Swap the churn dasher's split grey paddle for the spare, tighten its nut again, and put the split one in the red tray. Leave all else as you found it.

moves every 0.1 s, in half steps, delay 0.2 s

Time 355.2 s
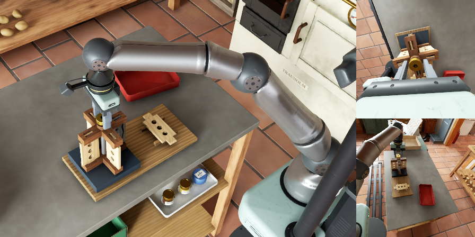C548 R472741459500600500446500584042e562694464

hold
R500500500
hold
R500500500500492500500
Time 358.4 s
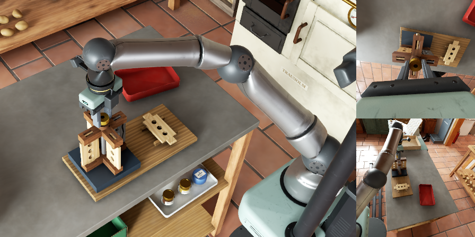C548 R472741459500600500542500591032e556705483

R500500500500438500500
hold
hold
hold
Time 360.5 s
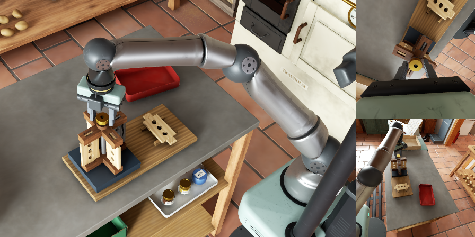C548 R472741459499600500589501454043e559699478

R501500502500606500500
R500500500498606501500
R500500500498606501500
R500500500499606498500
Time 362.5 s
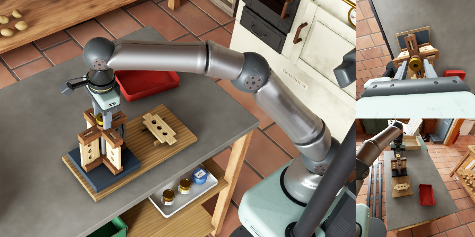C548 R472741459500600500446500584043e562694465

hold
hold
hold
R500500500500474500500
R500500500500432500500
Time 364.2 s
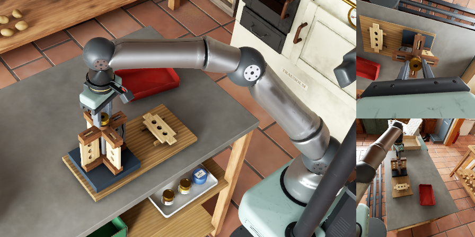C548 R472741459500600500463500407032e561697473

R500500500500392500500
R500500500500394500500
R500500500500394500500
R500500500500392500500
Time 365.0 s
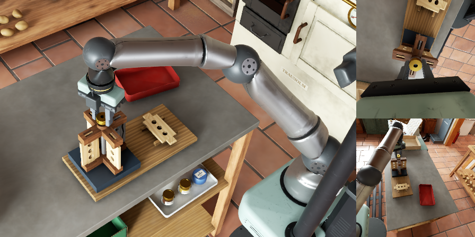C548 R472741459500600500595500470032e559701479

R500500500500392500500
R500500500500394500500
R500500500500394500500e493514514
R500500500500394500500
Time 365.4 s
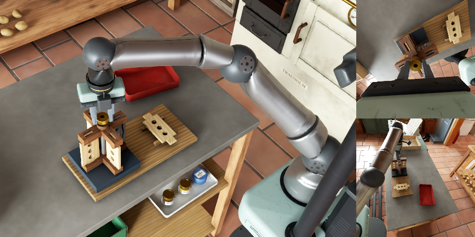C548 R472741459500600500587500550032e558703481

R500500500500394500500
R500500500500394500500
R500500500500418500500
R500500500500460500500
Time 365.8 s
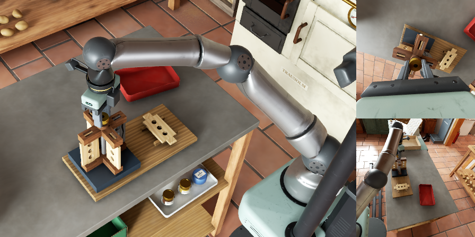C548 R472741459500600500523500597032e556705484

hold
hold
R500500500500502500511
hold
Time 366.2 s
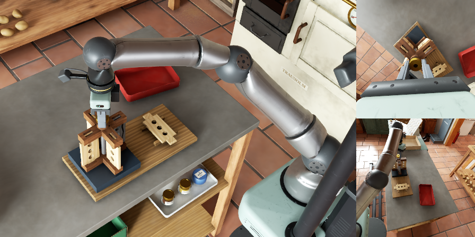C548 R472741459500600500495500600032e556706484

hold
hold
R500500500500506500500
R500500500500542500500e500500500
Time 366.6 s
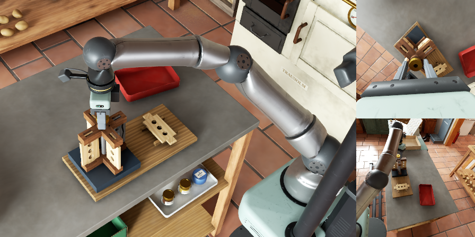C548 R472741459500600500496500600043e556706484

R500500500500582500500
R500500500500600500500
R499500498500602500500
R500500500500600500500
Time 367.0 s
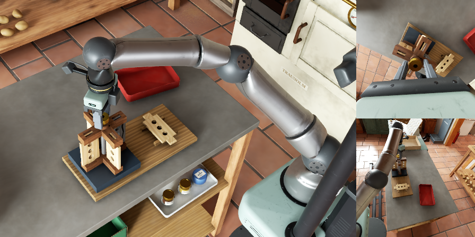C548 R472741459500600500546500589043e557704483

R500500500500602500500e506492495
R500500500500602500500
R500500500500602500500
R500498500500602500500
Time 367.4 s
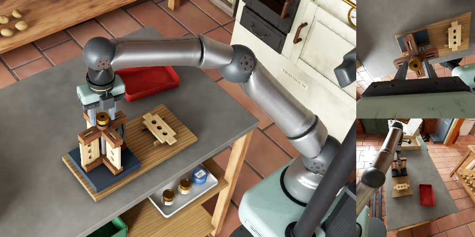C548 R472741459500600500595500530043e558702481

R500500500500602500500
R500502500500600500500
R500498500500602500500e506496492
R500500500500602500500
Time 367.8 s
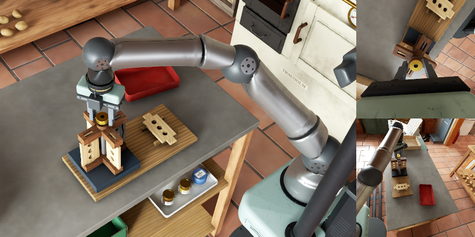C548 R472741459500600500589500454043e559700478

R500500500500602500500
R500498500500602500500
R500500500498594501500
R500502500500558500500
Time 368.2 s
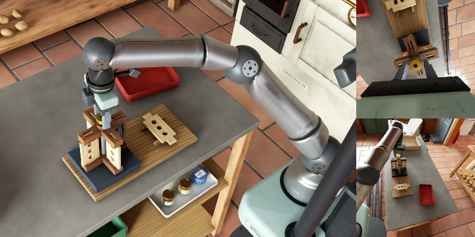C548 R472741459500600500530500405043e560698475

R500500500500520500500
hold
R501498502500498500478
hold
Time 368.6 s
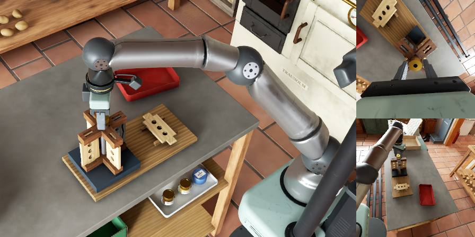C548 R472741459500600500504500400043e560697474

R500500500500500500500
hold
R500500500500492500500
R500500500500454500500
R500500500500412500500
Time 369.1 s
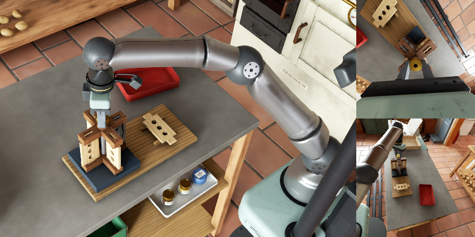C548 R472741459500600500505500400032e560697474

R500500500500394500500e494512518
R500500500500392500500
R500500500500392500500
R500500500501392502500
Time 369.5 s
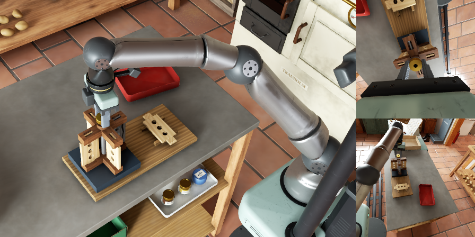C548 R472741459500600500565500424032e559700477

R500500500501392502500
R500500500501390502500
R498500501500392500500e492514515
R498500501501392502500
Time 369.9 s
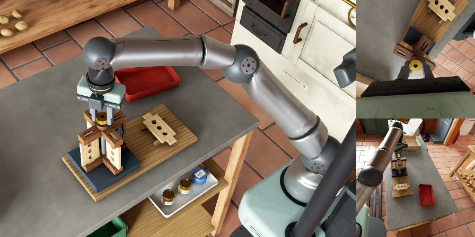C548 R472741459500600500600500498032e558701480

R500500500501392502500
R500500500501392502500
R500500500500390500500
R500500500500398500500e492516509
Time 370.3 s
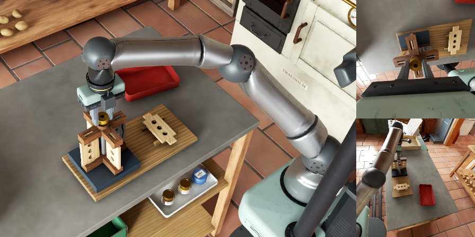C548 R472741459499600500569500573032e557704483

R500496500500438500500
R500492500
R499494498500498500500
R500498500
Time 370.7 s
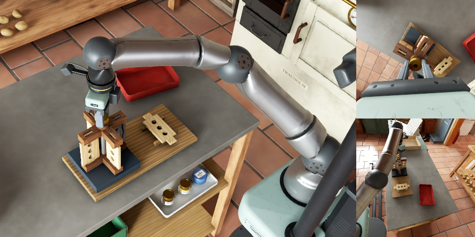C548 R472740459500600500516500599032e556706483

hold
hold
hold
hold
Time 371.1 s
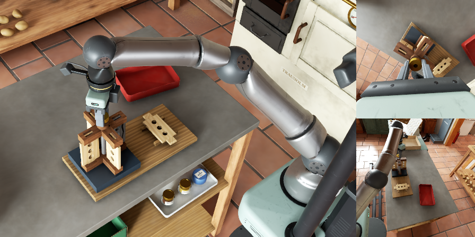C548 R472740459500600500516500599032e556706483

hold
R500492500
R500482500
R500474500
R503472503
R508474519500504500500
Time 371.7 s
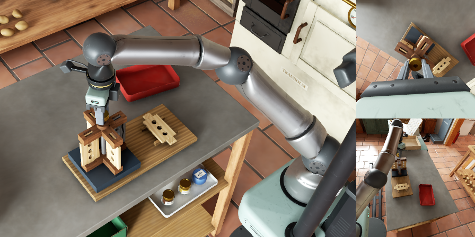C548 R472736459500600500516500599032e556705481

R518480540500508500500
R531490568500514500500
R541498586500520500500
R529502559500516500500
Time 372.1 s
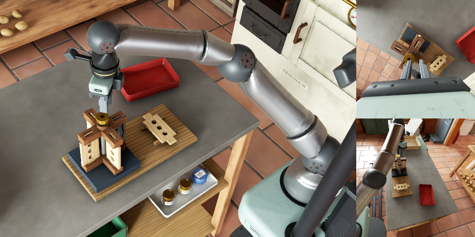C548 R476732468499600500522500597021e561702486

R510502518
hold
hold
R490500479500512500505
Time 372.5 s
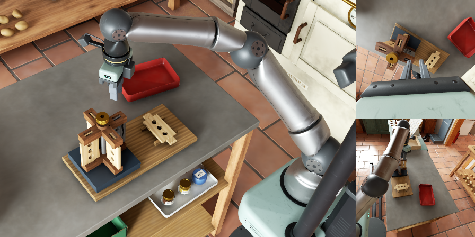C548 R480732475499600500529500596021e566699492

R481498459500526500530
R475498445500538500500
R473498444500546500500
R474500448500538500500
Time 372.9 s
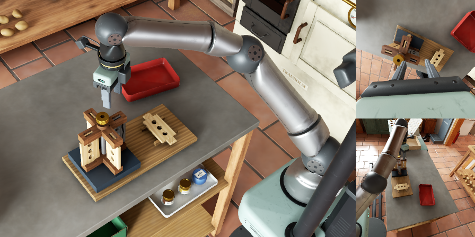C548 R477732468499600500546500589051e561701485

R482500460500524500500
R492500481500512500500
R498500494
hold
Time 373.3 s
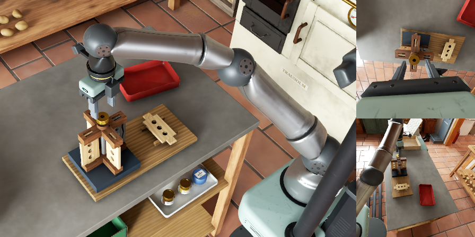C548 R473732459500600500563500577051e556703477

hold
hold
R498520501499500498500
R497538500
R497542500
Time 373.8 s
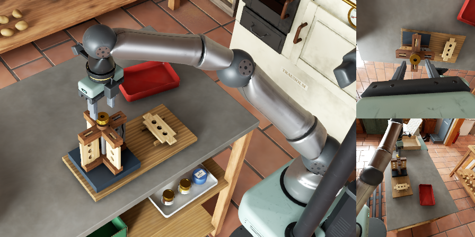C548 R472733459500600500563500577051e556703478

R500532497
R500518500
hold
hold
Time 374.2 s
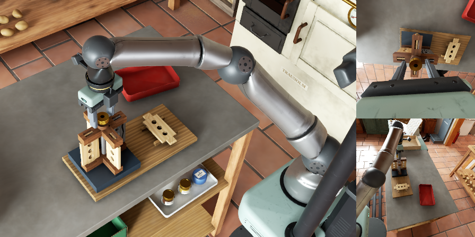C548 R472740459500600500563500577051e557704481

R500500500500500500470
hold
hold
hold
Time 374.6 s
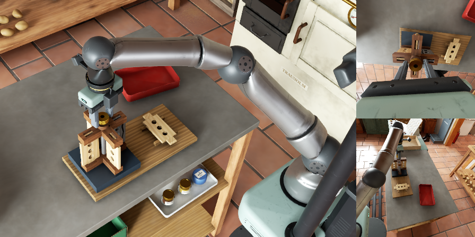C548 R472741459500600500563500577031e557704481

hold
hold
R500496500
R500492500
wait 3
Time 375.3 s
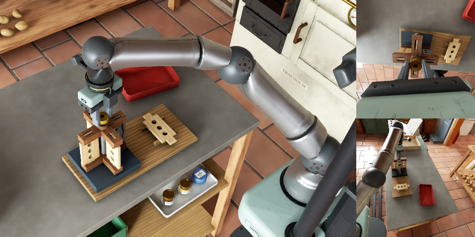C548 R472740459501600499564500577032e557704481

hold
hold
R500492500
R500484500
R500476500
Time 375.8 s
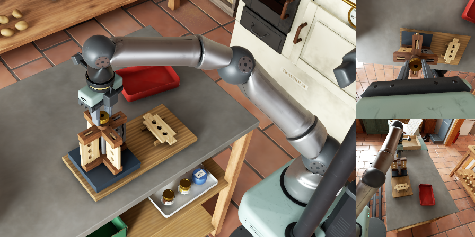C548 R472739459500600500563500577032e557704480

R501470504
R508472519
R518478540502502499500
R531488568502504499500e534482550
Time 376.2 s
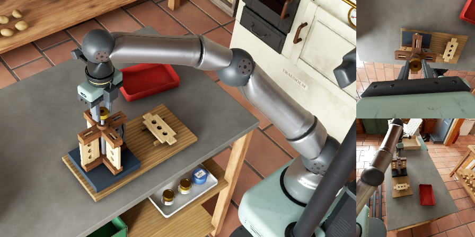C548 R472734460500600499563500577032e557703479

R541498586500506500500
R543510594498508501500
R542522587500508500500
R535550575500510500500
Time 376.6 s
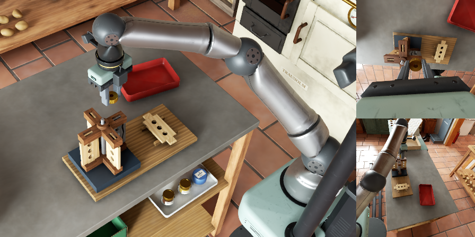C548 R479732473501600500566499576032e564699488

R527574556500510500500
R517592535500510500500e525510545
R509598516500508500500
R503602510500508500500
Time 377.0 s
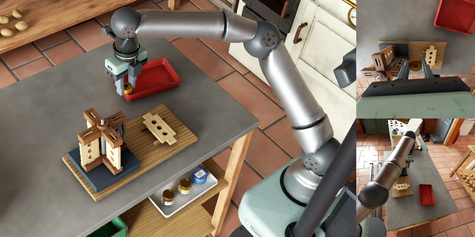C548 R487745491500600500572500570032e576697503

R504604507500508500500
R504604507500508500500
R504598507500506500500
R504580505
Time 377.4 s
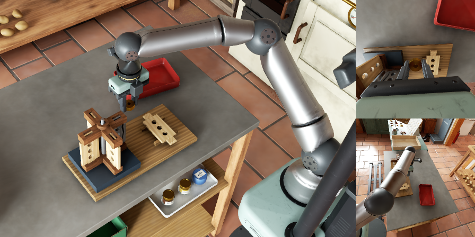C548 R488769493501600500576500565032e576701508

R503562503
R501542502
R500526500e495512510
R502512499e496508508
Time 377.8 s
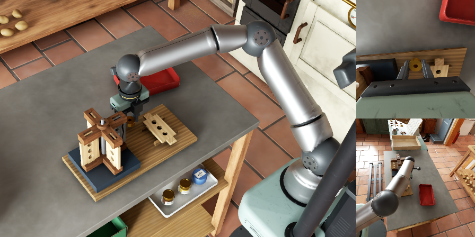C548 R489786494501600500577500564032e574705511

R500504500
hold
hold
R499500498500500500512
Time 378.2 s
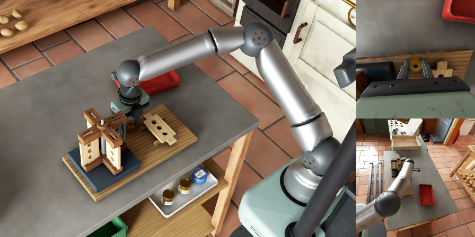C548 R489788494500600500577500564032e574706512

hold
R500500500
hold
hold
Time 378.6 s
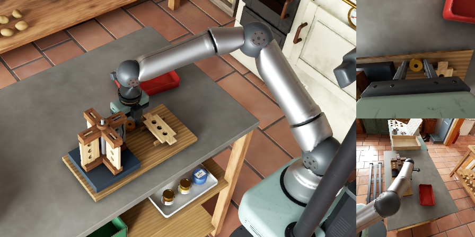C548 R488788494500600500577500564044e574707512

hold
R500474500
R500444500501500502500
R499418498505500506500
R497402500511500509500
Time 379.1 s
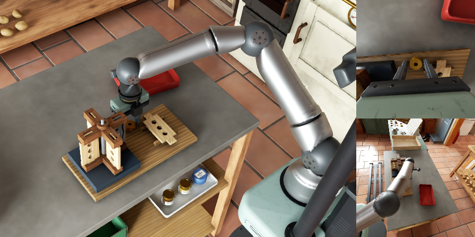C548 R488782494500600500577500564044e575704511

R494392500516500513500
R493392501520500517500
R493394501524498519500e537450460
R493394498527498522500e538452458
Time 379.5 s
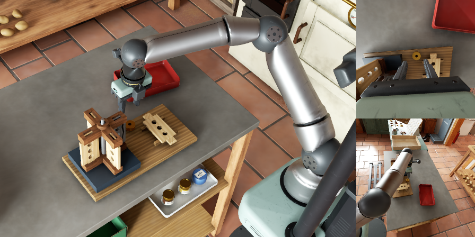C548 R487759494490599512577500564044e582693503

R490398485528498524500e535454449
R490406464528498524500
R485436436527498522500
R481468416527498522504
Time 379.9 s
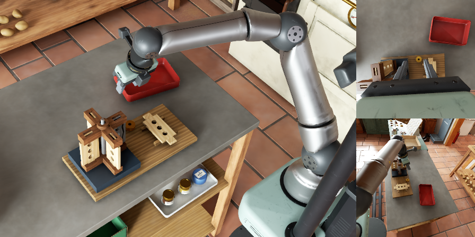C548 R485736490473591531576500565044e590682492

R481492403527500522500
R481506401522500520500
R481514401519498516500
R484514406516498513500
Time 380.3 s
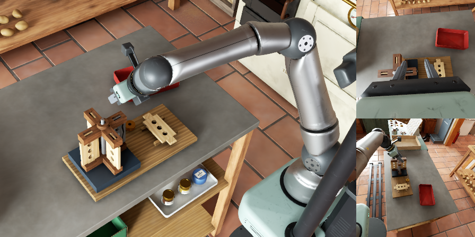C548 R481733469459578547575500566048e588679478

R489512422509500508500
R493510448e471514485
R496504477501500502500e483508496
hold
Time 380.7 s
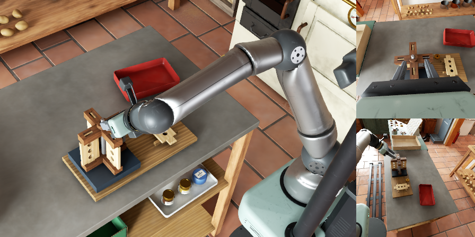C548 R479736453454571553575500566048e580681471

hold
hold
hold
R498518501
R497538505
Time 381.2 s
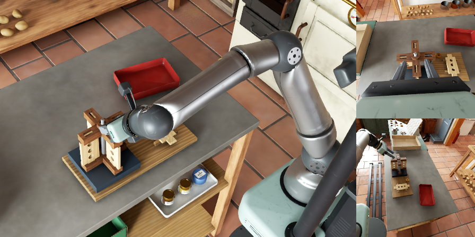C548 R479736452453571553575500566048e580681471

R494548508
R492546509
R492540509
R494528508
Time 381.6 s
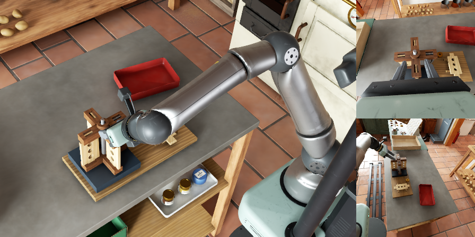C548 R477744453453571553575500566048e577683472

R495514504
R500504500499502498500
R502500499
R500500500500500500464
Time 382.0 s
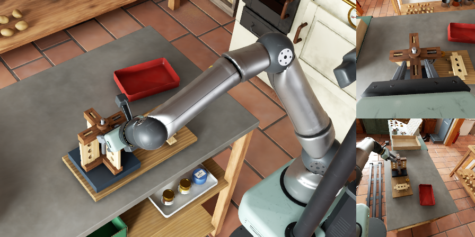C548 R476749454453571553575500566048e576684473

hold
hold
hold
hold
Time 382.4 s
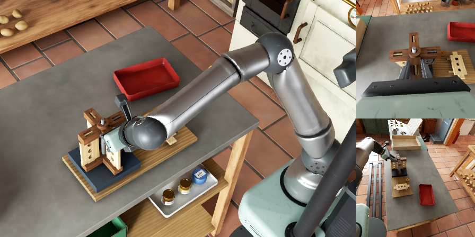C548 R476749454454571553575500566028e575684473

hold
R500486500
R500472500
R500460500
R500454500
R500446500e510494499
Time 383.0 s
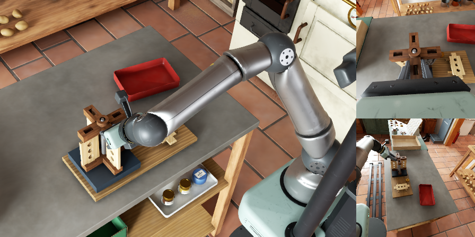C548 R476744454454571553575500566028e577683472

R496444498e506496500
R481452487e488506492
R465462472501498502500e469520482
R443478454501496502500
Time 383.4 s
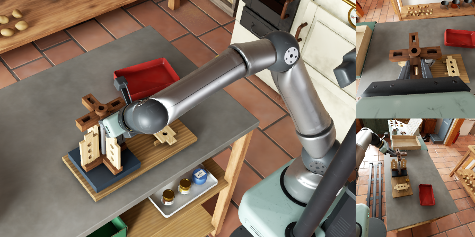C548 R475732453454571553575500566028e577683471

R430494442500496500500
R423510437500494500500
R425520440501492502500
R433540446501492502500
